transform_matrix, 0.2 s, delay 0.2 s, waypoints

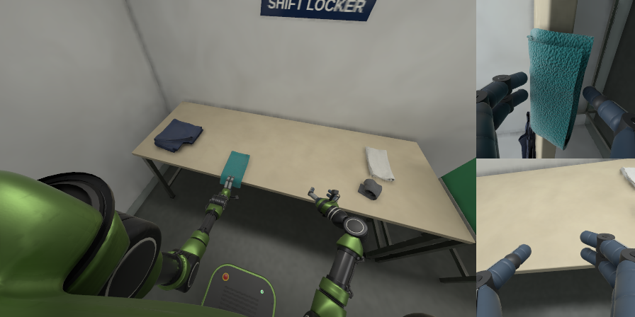R 589 -249 983, 88 2 -48, 1 -100 -1, 60, tips 0 -39 145, 12 38 147, -12 38 147. L 613 236 788, 98 2 -21, -21 0 -98, 67, tips 0 43 146, 12 -42 147, -12 -41 146. Base. Head 18 50. Camera 106 24 1689, 61 20 -77, 31 -95 0
right matrix: 0.480 0.013 0.877 0.589 -0.001 -1.000 0.016 -0.249 0.877 -0.009 -0.480 0.983; gripper: 0.060; thumb: 0.000 -0.039 0.145; index: 0.012 0.038 0.147; middle: -0.012 0.038 0.147
left matrix: 0.024 -0.206 0.978 0.613 -1.000 0.000 0.025 0.236 -0.005 -0.979 -0.206 0.788; gripper: 0.067; thumb: 0.000 0.043 0.146; index: 0.012 -0.042 0.147; middle: -0.012 -0.041 0.146
base: 0.000 0.000 0.000
head: 0.314 0.874

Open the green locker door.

right matrix: 0.483 0.019 0.875 0.589 0.005 -1.000 0.019 -0.249 0.875 -0.005 -0.483 0.983; thumb: 0.000 -0.038 0.145; index: 0.012 0.037 0.147; middle: -0.012 0.038 0.146
left matrix: 0.025 -0.206 0.978 0.611 -1.000 -0.001 0.025 0.237 -0.005 -0.979 -0.206 0.792; gripper: 0.052; thumb: 0.000 0.034 0.146; index: 0.012 -0.034 0.147; middle: -0.012 -0.033 0.146
head: 0.317 0.875
